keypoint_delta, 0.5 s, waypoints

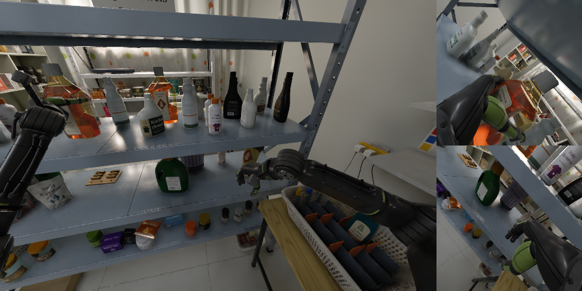R 111 417 402, -4 100 8, -51 -9 85, 47, tips 15 16 124, 24 78 125, 6 78 125, -10 41 65, -22 39 60. L -552 120 539, -4 0 100, 100 0 4, 96, tips 14 17 120, 19 -114 119, 2 -114 122, -14 -113 118, -29 -106 101. Base. Head -7 30. Camera 1435, 0 50 87, 100 0 0

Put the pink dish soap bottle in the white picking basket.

R501500500502501496497500503t500499500i500500500m500500500r500500499l500499499 L502496498500500500500500500t503464504i502519506m503516503r502509503l499501501 B500500500 E499500
